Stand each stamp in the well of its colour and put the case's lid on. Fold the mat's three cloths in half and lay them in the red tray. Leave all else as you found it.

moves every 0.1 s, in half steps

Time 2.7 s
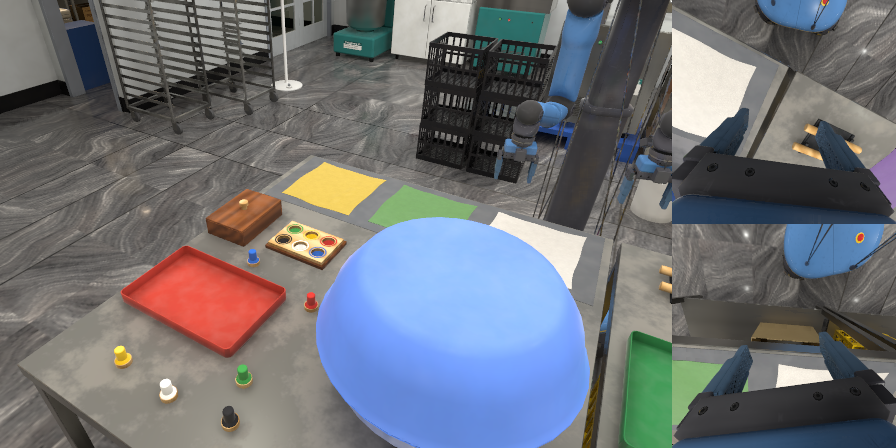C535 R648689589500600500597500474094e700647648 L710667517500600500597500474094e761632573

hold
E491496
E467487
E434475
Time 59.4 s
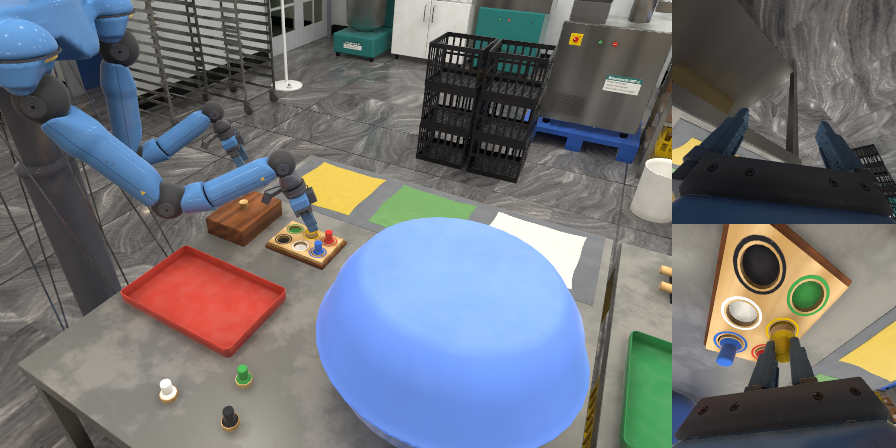C535 R484697529534594506482501598020e388663512 L415704637537593506484500599094e325680605

hold
R502502499
R502506499
R500508500
R500512500
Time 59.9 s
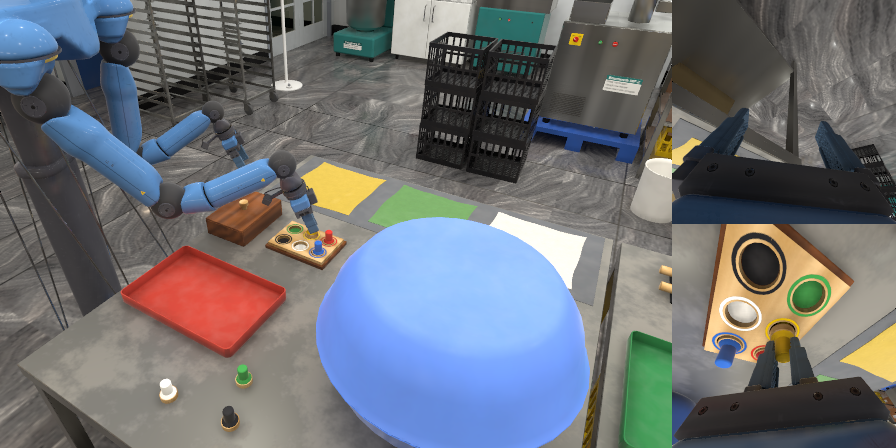C535 R484698529534594506482501598020e388663512 L415704637537593506484500599094e325680605

R500512500
R500512500
hold
hold
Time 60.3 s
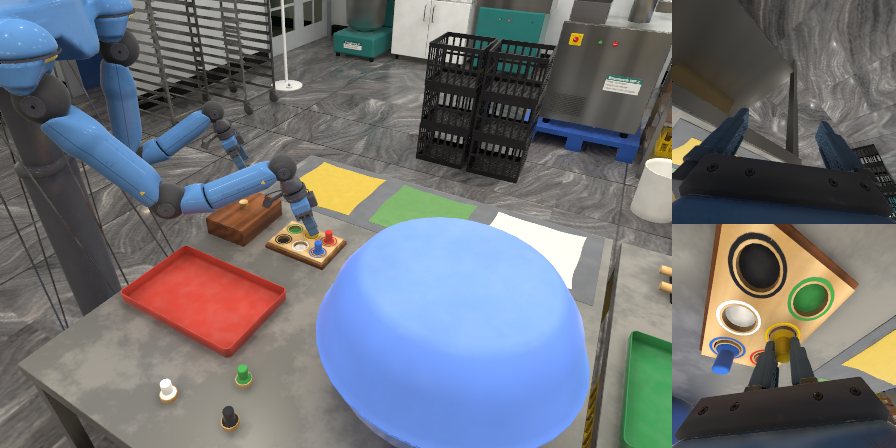C535 R484700529534594506482501598020e388663512 L415704637537593506484500599094e325680605

R498502501501500502516
hold
hold
hold
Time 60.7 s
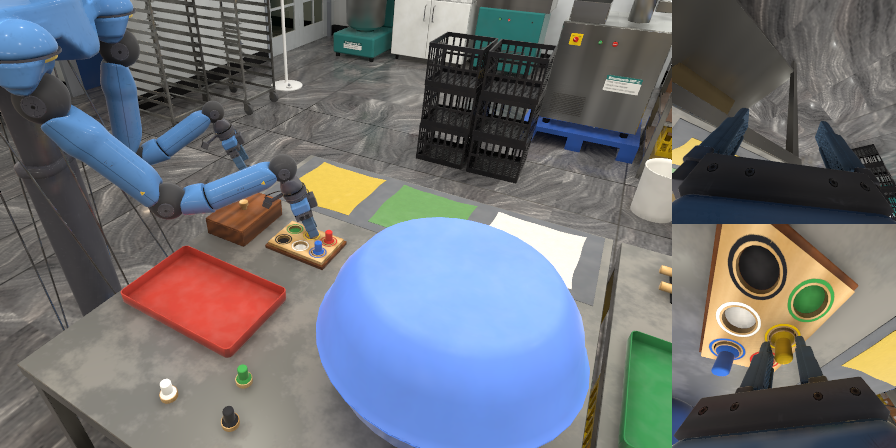C535 R484701529533594506482500598036e388663512 L415704637537593506484500599094e325680605

hold
hold
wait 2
R499480498
R499460498
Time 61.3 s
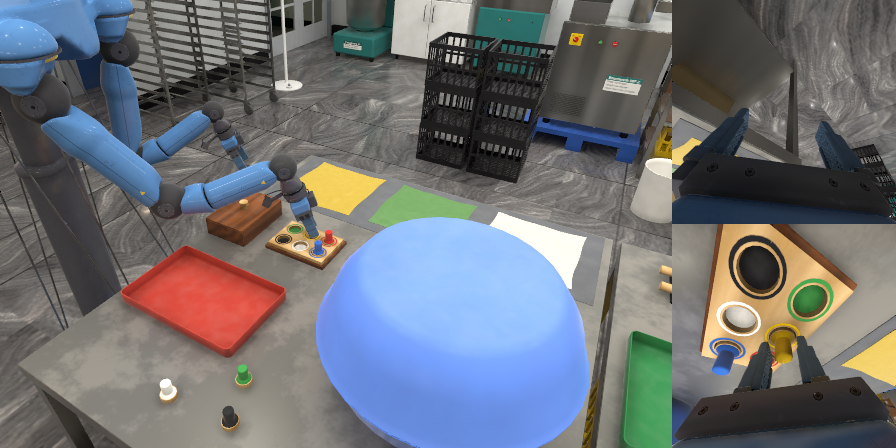C535 R484699529533594506482500598036e388663512 L415704637537593506484500599094e325680605

R495450489
R487450477500504500500
R475466449500514500500
R462486424500522500500
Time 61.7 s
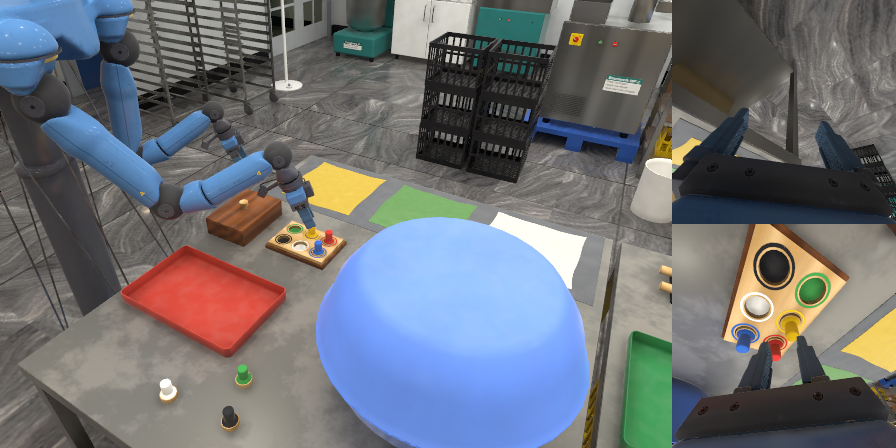C535 R481689523534594504487500599036e388664510 L415704638537593506484500599094e325680605

R455498409500524500500
R453502407500524500500
R453502407500524500500
R453502407498524501503
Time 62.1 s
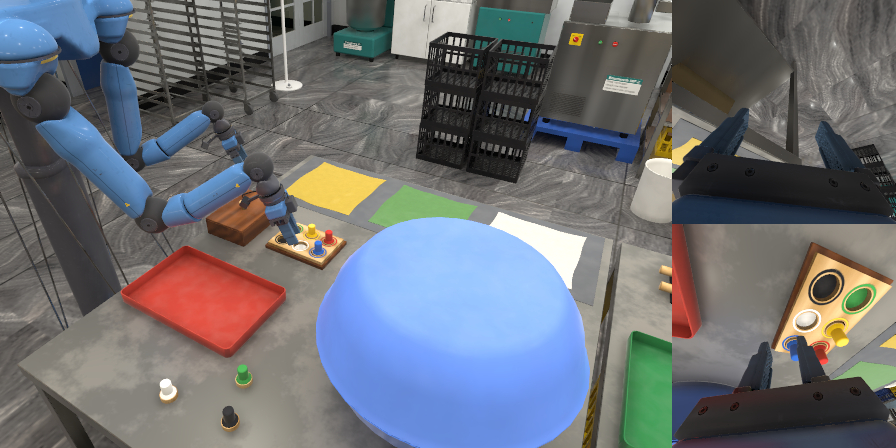C535 R471689503534594499505500600036e379670502 L415704637537593506484500599094e325680605

R454502409498524501500
R454502409501524502500
R455500407500524500500
R453500407498524501500
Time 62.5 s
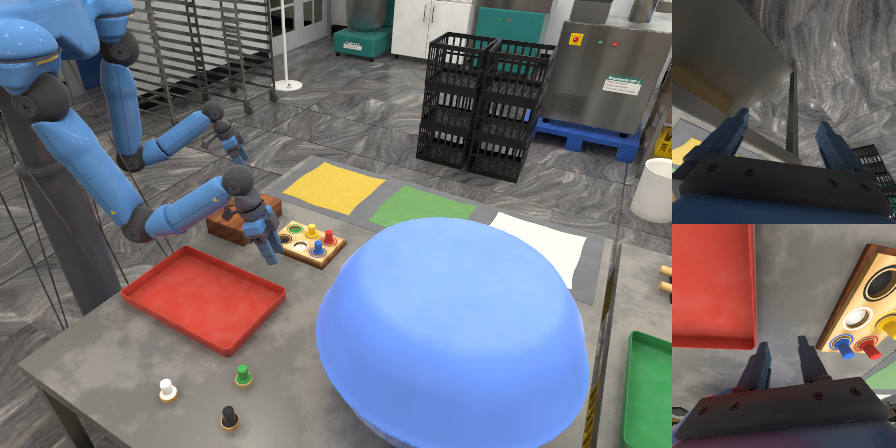C535 R460689482534594492523500597039e371673497 L415704637537593506484500599094e325680605

R452502410498524501500
R454502409500524500500
R453500407500524500500
R453500407500524500500
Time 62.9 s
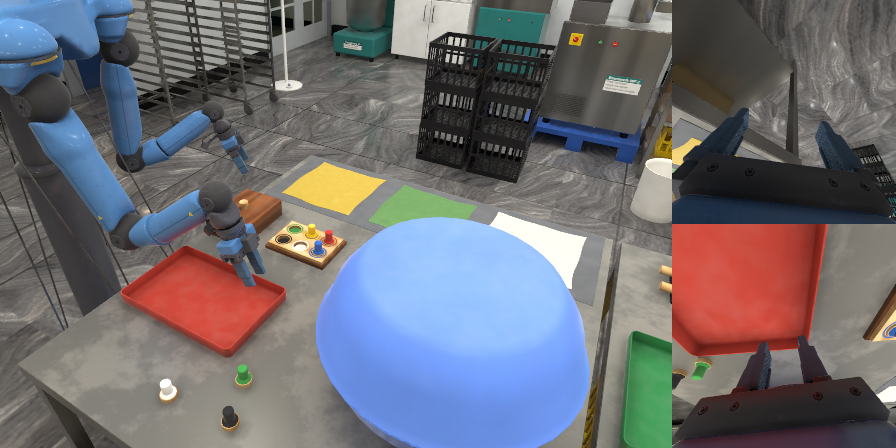C535 R450690461531594486541500591039e366675492 L415704637537593506484500599094e325680605

R454502409498524501500
R454502409499524502500
R453500407501524502500
R453500407500522500503
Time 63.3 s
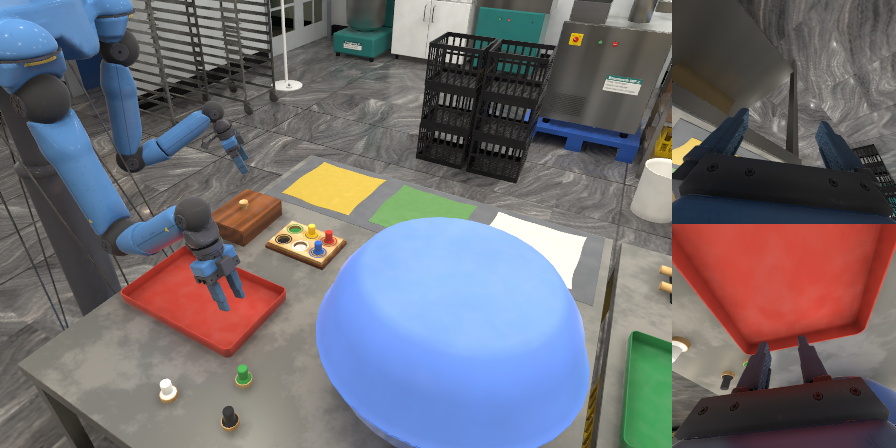C535 R439690441528594481557500582039e363675486 L415704637537593506484500599094e325680605

R452502410498522501500
R452500410498524501500
R453500407498524501500
R454500409500524500500
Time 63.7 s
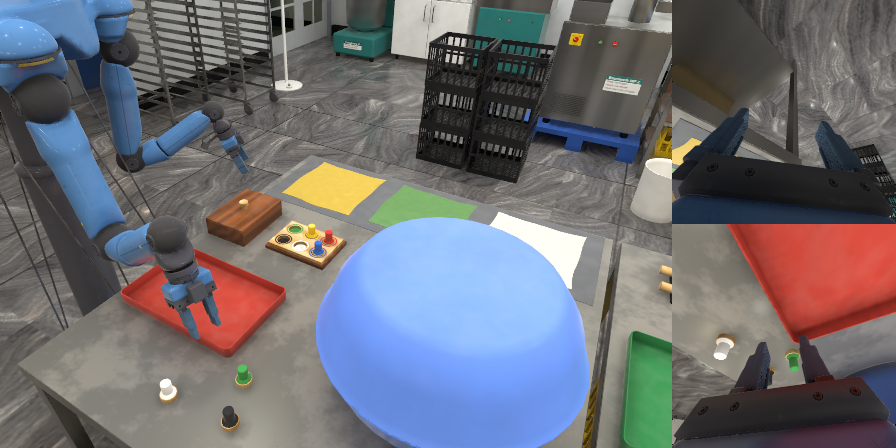C535 R430690423525594477569500572042e361674480 L415704637537593506484500599094e325680605

R452502412500524500500
R455502415498520501500
R460504424498512501500
R468506438
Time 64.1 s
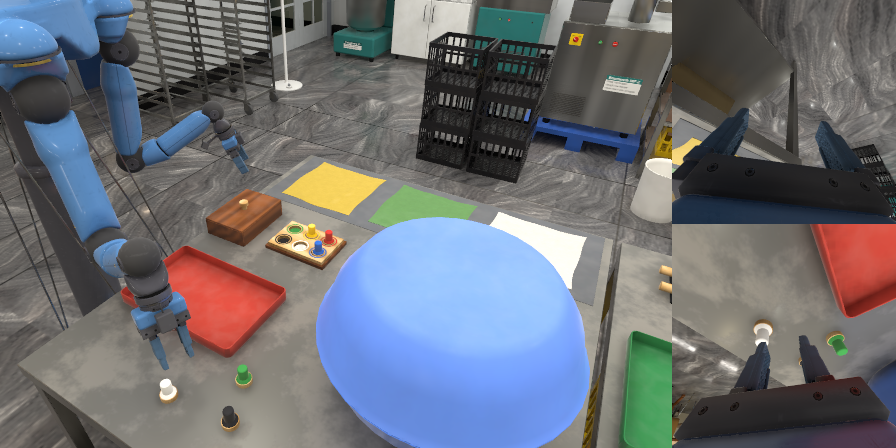C535 R420691403520594473580500561042e360672472 L415704637537593506484500599094e325680605

R477506455
R483504469
R491502484
hold
